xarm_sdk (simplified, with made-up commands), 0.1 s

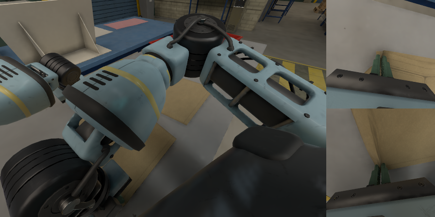R 293 47 15, -9 -4 -100, 36 -93 0, 6. L 736 91 19, 47 17 -87, 34 -94 0, 6. Base. Head -31 48. Camera 219 -40 378, 57 -34 -74, -51 -86 0
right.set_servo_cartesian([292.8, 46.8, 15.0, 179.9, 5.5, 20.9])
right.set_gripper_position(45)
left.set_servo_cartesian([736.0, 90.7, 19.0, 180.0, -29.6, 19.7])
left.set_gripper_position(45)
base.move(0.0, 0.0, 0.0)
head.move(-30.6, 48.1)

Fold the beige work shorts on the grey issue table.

right.set_servo_cartesian([294.5, 43.6, 13.1, 179.5, 5.9, 20.9])
right.set_gripper_position(40)
left.set_servo_cartesian([737.3, 88.8, 16.9, 180.0, -29.4, 19.7])
left.set_gripper_position(39)
base.move(-0.1, -0.3, 0.0)
